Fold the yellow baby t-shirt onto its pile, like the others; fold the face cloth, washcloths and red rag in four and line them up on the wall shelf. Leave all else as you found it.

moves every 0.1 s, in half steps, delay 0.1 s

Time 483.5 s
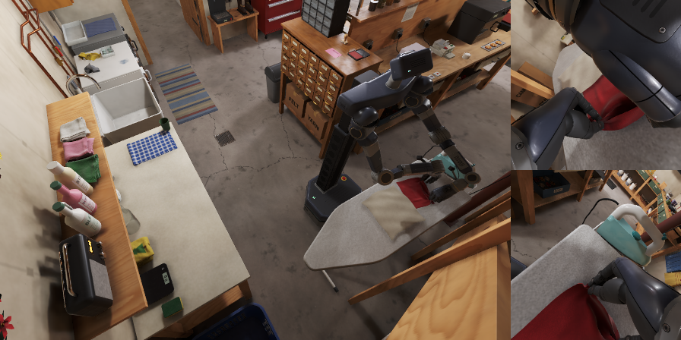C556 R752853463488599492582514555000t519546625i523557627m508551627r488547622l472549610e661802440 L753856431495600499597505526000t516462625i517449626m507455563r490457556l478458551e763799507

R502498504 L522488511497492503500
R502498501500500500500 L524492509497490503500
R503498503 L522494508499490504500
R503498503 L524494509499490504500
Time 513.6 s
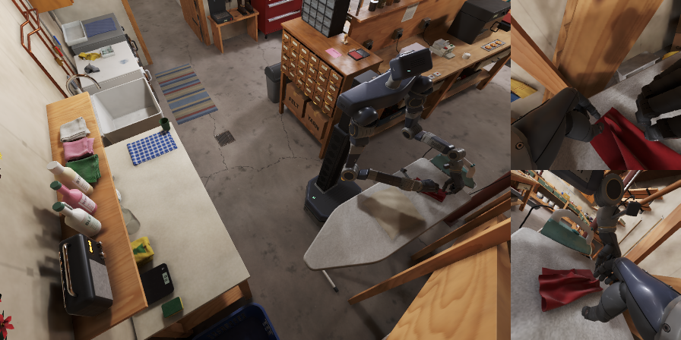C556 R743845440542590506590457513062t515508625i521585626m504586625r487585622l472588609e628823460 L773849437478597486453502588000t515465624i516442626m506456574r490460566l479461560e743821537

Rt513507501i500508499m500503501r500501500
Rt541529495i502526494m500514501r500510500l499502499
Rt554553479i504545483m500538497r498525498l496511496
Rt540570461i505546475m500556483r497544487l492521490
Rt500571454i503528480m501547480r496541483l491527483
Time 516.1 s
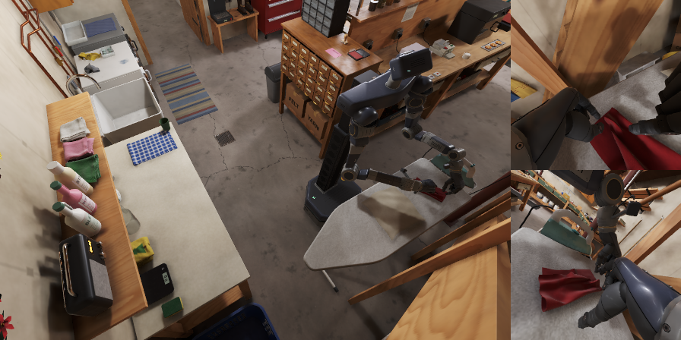C556 R743845440542590506590457513069t515491624i515605624m506544575r490540566l479539560e628823460 L773849437478597486453502588000t515465624i516442626m506456574r490460566l479461560e743821537

hold
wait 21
R503500500500498503500t500508502i500497501 L501498506500500497500
R510500498499496504500t500517502i500489502 L505498512498500496500
R515500497498494509500t500516501i500489501 L510498516497500495500
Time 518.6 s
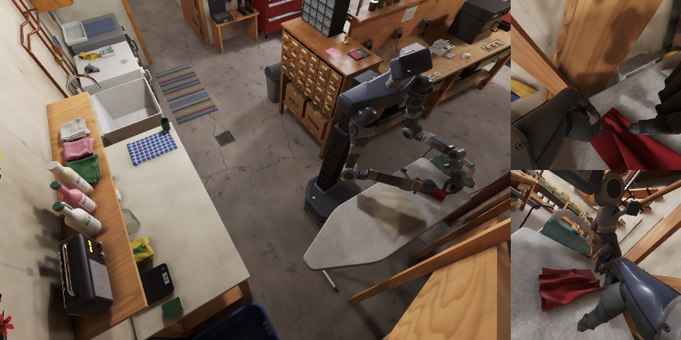C556 R743845440542591506590458513070t515489623i515605624m506544575r490540566l479539560e628823459 L774849438479597486453502588000t515465624i516442626m506456574r490460566l479461560e743821537

R521498497497492510500t500512500i500487500 L513498519495500493500
R522498495497492510500t500510500i500489500 L515498523496500492500
R522498495498492512500t500514500i500488500e531472450 L514498524496502492500
R522500495498492512500t500513500i500488500 L515498523496502492500
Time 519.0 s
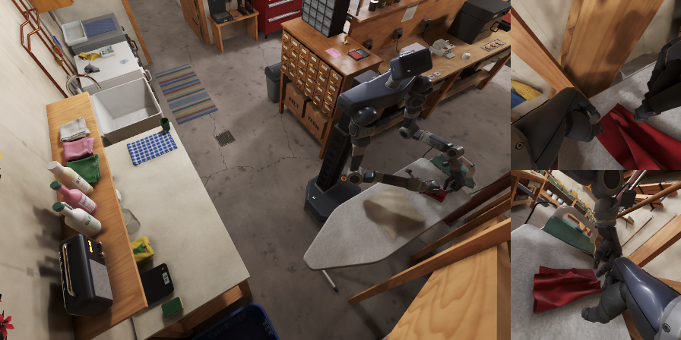C556 R747846439535594507592465519044t515507625i515589625m506544575r490540566l479539560e633819451 L777849441483597483453507588000t515465624i516442626m506456574r490460566l479461560e739822540

R521500494497490510500t500510500i500488500 L515498523496500492500
R522500495497490510500t500508500i500488500 L515498523495500493500
R522498495495492512500t500498500i500498500 L513496521495502493500
R522500495495492512500t501508498i501490498m500500498r500501499l500500499 L512498520496502492500
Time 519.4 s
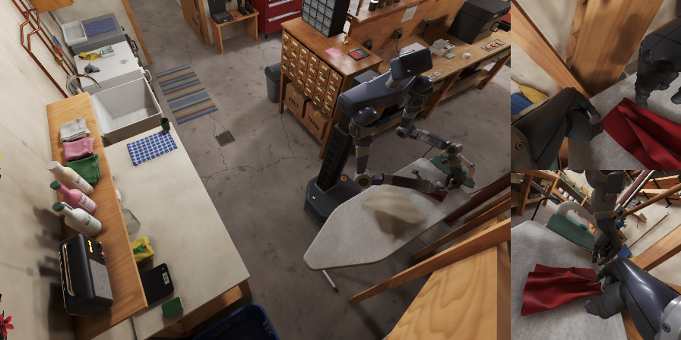C556 R751846437527596507593472525025t515520625i515576625m506544575r490540566l479539560e641813442 L780849445488597481454512588000t515465624i516442626m506456574r490460566l479461560e735823542

R522502495497492510500t500502500i500496500m500500499r500501500 L510498519496500492500
R524504496497490510500t500504500i500496500 L504498517497500495500
R525504498497490510500t500502500i500498500m500500501 L500498516497500495500
R524506499495492509500t501516496i502484496m500500498r500500498l500501498 L498500514495502493500
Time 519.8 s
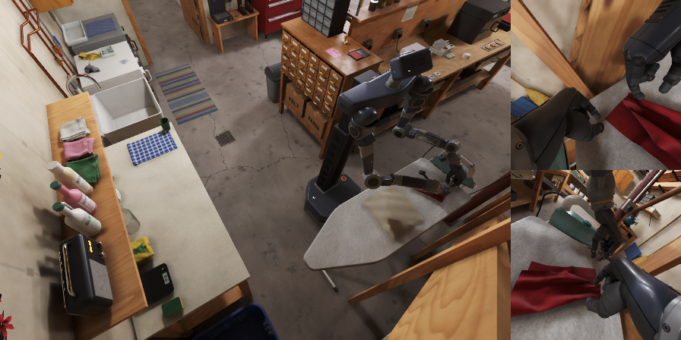C556 R757847436517598506593482533016t515525624i515568625m506544573r490541566l479539559e650806437 L784848449493597477456518588000t515465624i516442626m506456574r490460566l479461560e730824543

R524508499495492509500t500504499i500496499m500500501r500499500l501500500 L497500513495502493500
R524508499494490511500t501510498i501491498m500500498r500500498l501500499 L497498513497500495500
R525506498494490511500t499492502i498509502m500500502r500500501l500500501 L497498513497500495500
R525508498495490509500l500500501 L497500513495502493500
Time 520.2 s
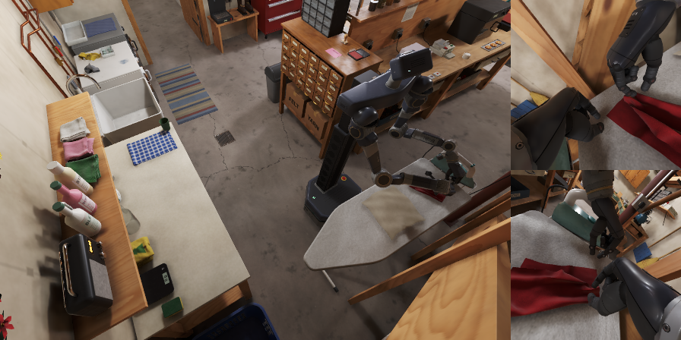C556 R762849435510599504592490538003t515533622i516560623m506543573r490540565l479539558e660800435 L784848452497597474457522588000t515465624i516442626m506456574r490460566l479461560e725825544

R523506498495492509500 L497500513495502493500
R518504500496494507500 L498498512
R513502500498494506500 L496498507498500496500
L496498505
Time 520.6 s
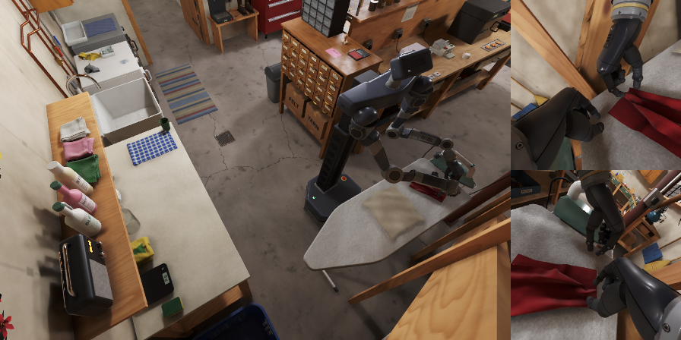C556 R768851435501600501589499545013t515527624i515567625m506544575r490540566l479539559e671792437 L784848454501596471459527587000t515465624i516442626m506456574r490460566l479461560e719826543

hold
hold
hold
hold
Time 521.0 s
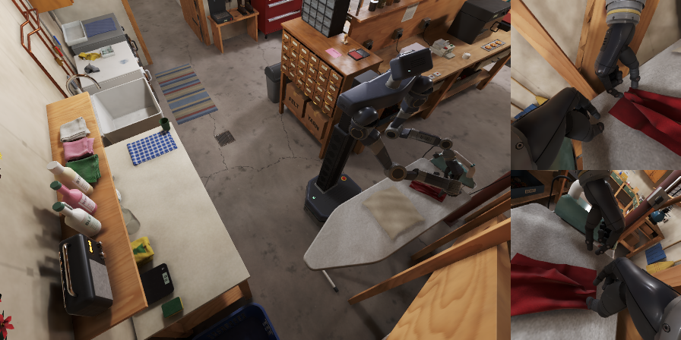C556 R769851435500600500588500547014t514526624i515567625m506544575r490540566l479539559e673791438 L784848455502596471459528587000t515465624i516442626m506456574r490460566l479461560e718826543

hold
hold
R494498501
hold
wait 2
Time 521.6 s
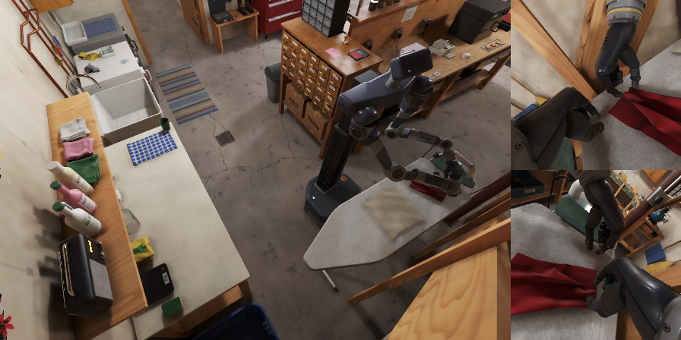C556 R769851434500600500588500547014t514526624i515567625m506544575r490540566l479539559e673791438 L784848455502596471459528587000t515465624i516442626m506456574r490460566l479461560e718826543

R499506502
R499512502
R499514502
R497514500
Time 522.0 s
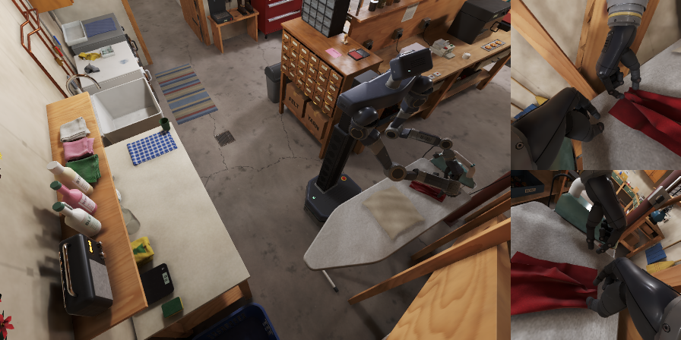C556 R769853434500600500588500547014t514526624i515567625m506544575r490540566l479539559e673791439 L784848455502596471459528587000t515465624i516442626m506456574r490460566l479461560e718826543

R497514503
R497514503
hold
hold
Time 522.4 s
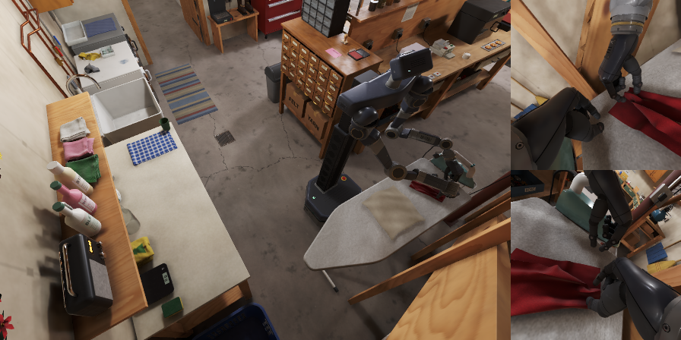C556 R769856435500600500588500547014t514526624i515567625m506544575r490540566l479539559e674791440 L784848455502596471459528587000t515465624i516442626m506456574r490460566l479461560e718826543

hold
Rt501503500i501499500
Rt501507499i501495499m500500498r500500499l500500499
Rt500502500i500499500m500500499r500500501l501500500
Rt500506499i500495499m500500499r500500499l500500499
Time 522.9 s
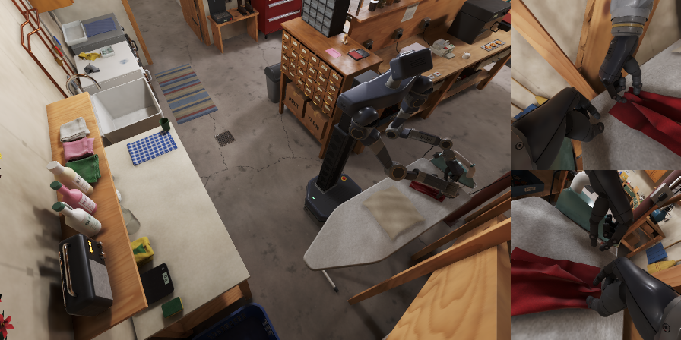C556 R769856435500600500588500547010t515529624i516565625m506544574r490540566l479539559e675791440 L784848455502596471459528587000t515465624i516442626m506456574r490460566l479461560e718826543

Rt500498501i499503501m500500501r500500501l500500501
Rt500503499i500498499m500500501r500500499l500501500
Rt500499501i500500501r500500501l500500501
Rt500503500i500497500r499500500
Rt501507498i501493498m500500497r500500498l500500498
Rt500499500i500499500m500500501r500500501l501500500
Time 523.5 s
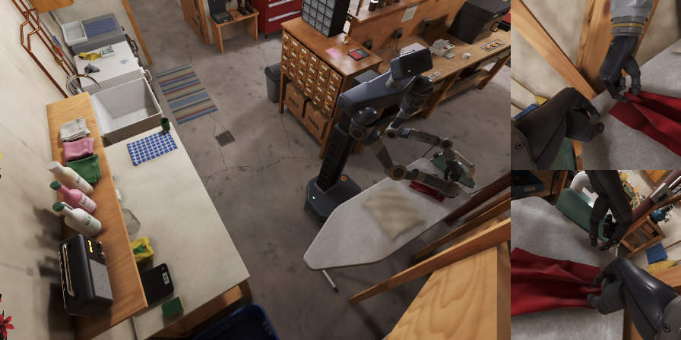C556 R769856435500600500588500547006t515532624i516563625m506543574r490540566l478539560e675791440 L784848455502596471459528587000t515465624i516442626m506456574r490460566l479461560e718826543

Rt500502501i500498501m500500501r500500501
Ri499501502l500500501
Rt500503500i500497500
Rt500505500i501495500
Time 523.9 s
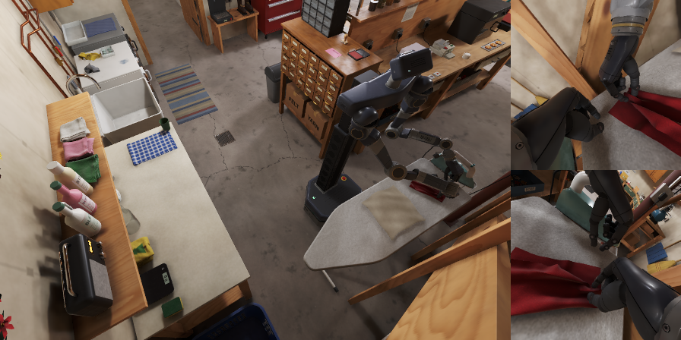C556 R769856435500600500588500547001t515535625i516560626m506543574r490540566l479539560e675791440 L784848455502596471459528587000t515465624i516442626m506456574r490460566l479461560e718826543

Rt500505500i501494500
hold
Rt499505500i500494500
Rt500506500i501494499
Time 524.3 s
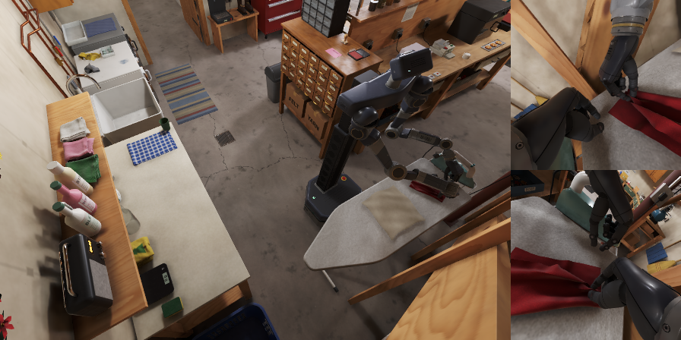C556 R769856435500600500588500547000t515539625i516555626m506543574r490540566l478539560e675791440 L784848455502596471459528587000t515465624i516442626m506456574r490460566l479461560e718826543

Rt500507500i501494499
Rt500508499i501492498
Rt500508497i501490497r500500499
Rt501515495i502485495m500500497r500500497l501500498
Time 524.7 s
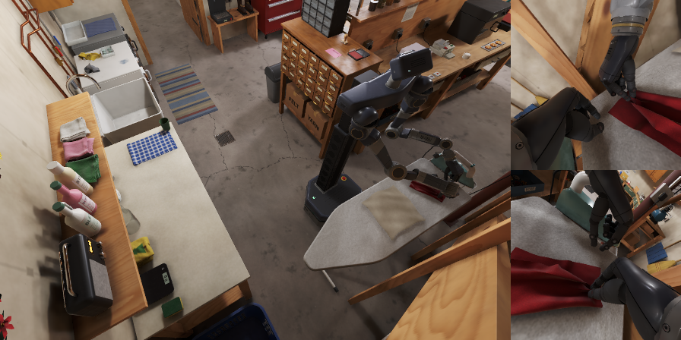C556 R769856435500600500588500547000t515540626i516555626m506544574r490540566l478539560e675791440 L784848455502596471459528587000t515465624i516442626m506456574r490460566l479461560e718826543

Rt502521493i504480493
Rm500500497r500500497l501501497
Rm500500497r500500497
Rm500500497l501500498
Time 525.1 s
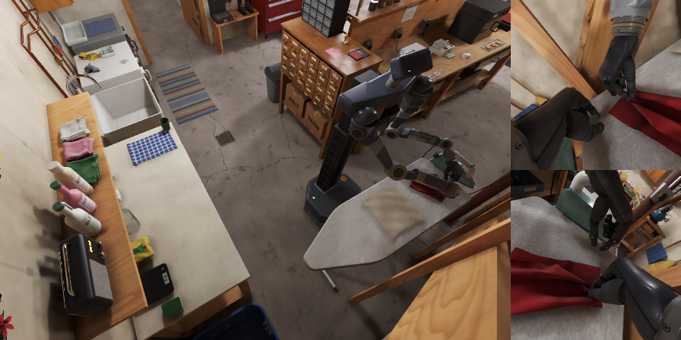C556 R769856435500600500588500547000t515540626i516554626m506544571r490540563l479540557e675791440 L784848455502596471459528587000t515465624i516442626m506456574r490460566l479461560e718826543

Rm500500497r500500497l500500498
Rm500500497l500500498
Rm500500497r500501497l500500498
Rm500500497r500501497l500501498
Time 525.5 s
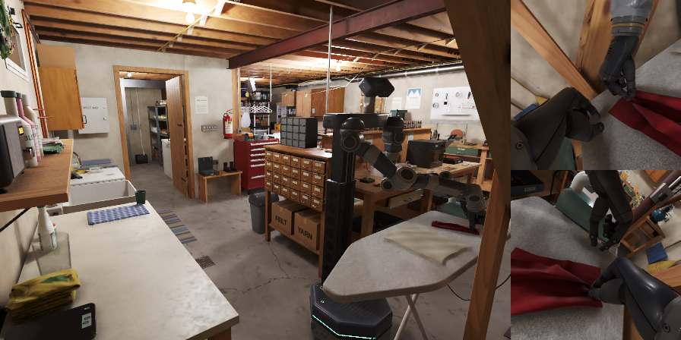C512 R770643562500600500586500551000t515540626i516554626m506544567r490540560l479540554e676578563 L784635583504596471455528585000t515465624i516442626m506456574r490460566l479461560e714613668

Rm500500497l500501498
Rr500501498l500501498
Rm500501498
Rr500501499l500501499
Rm500501499r499501499
R496496499500500497500
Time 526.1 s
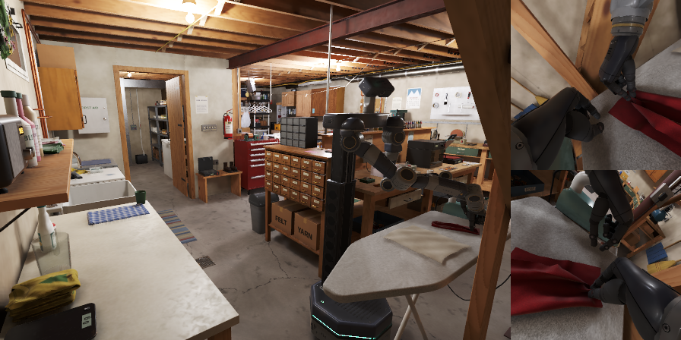C512 R770643562500600500586500551000t515540626i516554626m506545563r490542557l478541551e676578563 L784635583504596471455528585000t515465624i516442626m506456574r490460566l479461560e714613668

R496494499501500496500r500501499
R493490499504500493500
R492484500505500491500
R491484498507500490500
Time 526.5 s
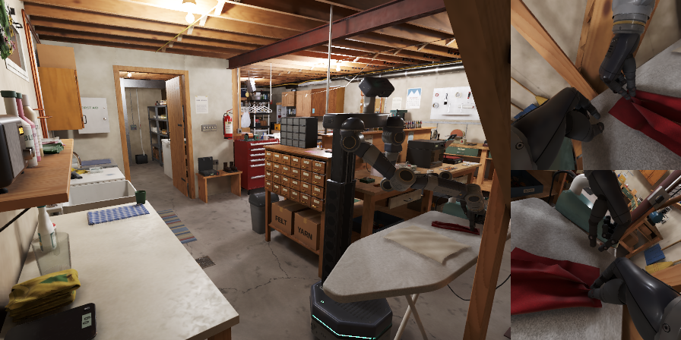C512 R770642562503600502586497551000t515540626i516554626m506545563r490543556l478542551e674580562 L784635583504596471455528585000t515465624i516442626m506456574r490460566l479461560e714613668

R491484498507500487500
R491486498508500486500
R491486498508500486500
R491488495509500487500
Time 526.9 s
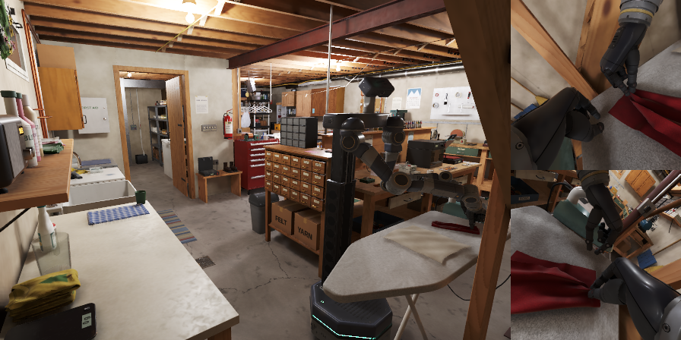C512 R769639562512599506585487551000t515540626i516554626m506545563r490543556l478542551e668584560 L784635583504596471455528585000t515465624i516442626m506456574r490460566l479461560e714613668

R491490495511500485500
R491490498509500484500
R491490498508500486500e481512497
R491490498508500486500
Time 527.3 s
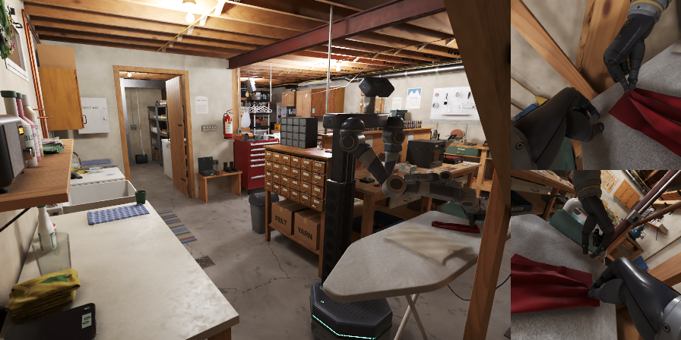C512 R768637561521597513583475550000t515540626i516554626m506545563r490543556l478542551e663588560 L784635583504596471455528585000t515465624i516442626m506456574r490460566l479461560e714613668

R490490496509500487500
R493492496509500487500
R494492497507500490500
R494496500504500493500
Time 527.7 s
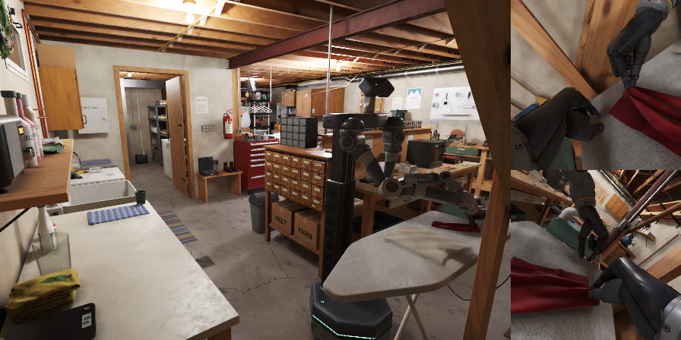C512 R767635560532593519580462547000t515540626i516554626m506545563r490543556l478542551e660591561 L784635583504596471455528585000t515465624i516442626m506456574r490460566l479461560e714613668

R497496500
hold
hold
hold
